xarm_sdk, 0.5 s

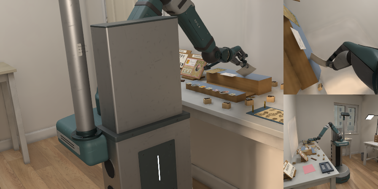R 88 -679 936, -21 -68 -70, 35 -73 59, 0, tips 14 41 124, 17 51 125, 6 45 63. Base. Camera -936 533 1283, 81 -51 -28, -55 -83 -8
arm.set_servo_cartesian([88.5, -678.6, 936.5, 139.9, 23.2, 7.5])
arm.set_gripper_position(0)
arm.move_thumb(14.0, 41.2, 123.8)
arm.move_index(16.7, 50.9, 125.4)
arm.move_middle(6.3, 44.9, 62.9)
base.move(0.0, 0.0, 0.0)

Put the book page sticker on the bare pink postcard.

arm.set_servo_cartesian([81.3, -640.7, 945.5, 138.4, 8.1, 2.6])
arm.move_thumb(17.0, 46.4, 121.9)
arm.move_index(18.2, 42.3, 122.3)
arm.move_middle(6.3, 45.0, 62.9)
